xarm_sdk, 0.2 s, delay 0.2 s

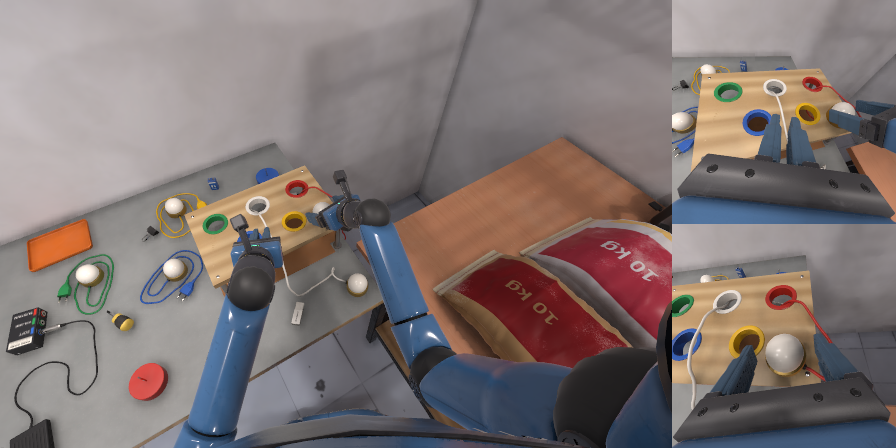R 641 -53 1032, 65 39 -65, 52 -86 0, 80. L 536 101 1097, 84 1 -54, 1 -100 0, 14. Base. Head -8 55. Camera 103 -9 1733, 57 -8 -82, -14 -99 0
right.set_servo_cartesian([640.6, -52.9, 1032.4, -179.9, -49.3, 31.1])
right.set_gripper_position(726)
left.set_servo_cartesian([535.6, 101.3, 1096.7, 179.5, -57.2, 1.2])
left.set_gripper_position(125)
base.move(0.0, 0.0, 0.0)
head.move(-7.9, 55.0)

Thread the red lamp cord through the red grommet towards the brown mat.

right.set_servo_cartesian([648.4, -48.0, 1012.7, -179.9, -49.4, 30.9])
left.set_servo_cartesian([535.2, 101.0, 1097.0, 179.5, -57.3, 1.2])
head.move(-7.9, 54.9)
